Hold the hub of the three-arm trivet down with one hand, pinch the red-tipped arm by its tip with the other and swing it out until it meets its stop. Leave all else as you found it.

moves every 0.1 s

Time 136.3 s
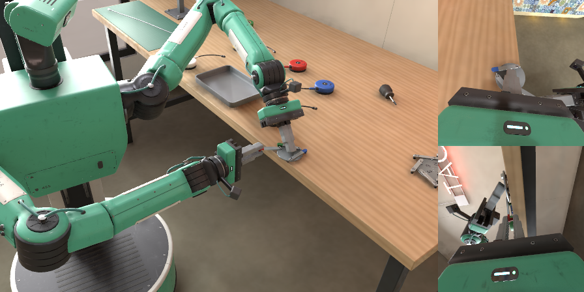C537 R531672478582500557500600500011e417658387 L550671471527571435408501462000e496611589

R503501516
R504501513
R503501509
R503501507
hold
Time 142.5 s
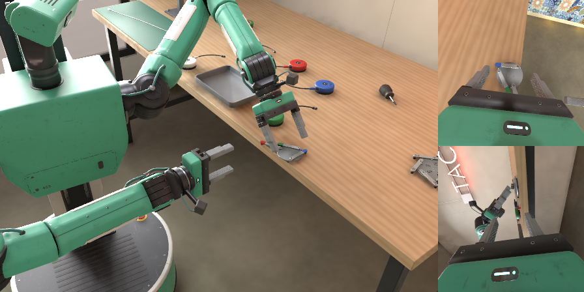C537 R510665458582500558500600499061e395651367 L549667473539574445418500442095e493602586

L502513496
L501509498
L500506499
hold
L499500500
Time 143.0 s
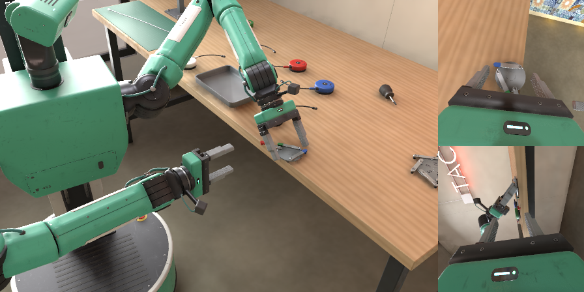C537 R510665458582500558500600499061e395651367 L550672472539574445418500442095e496603584

hold
L499499500500500500467
hold
hold
hold
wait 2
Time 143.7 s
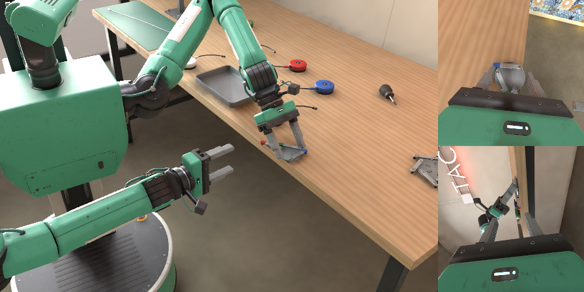C537 R510665458582500558500600499061e395651367 L550672472538574445418500442069e496603584

L506492497500499500490
L515486493500498500500
L529483487500497500500
L540484482500495499500
L547488479500494499500
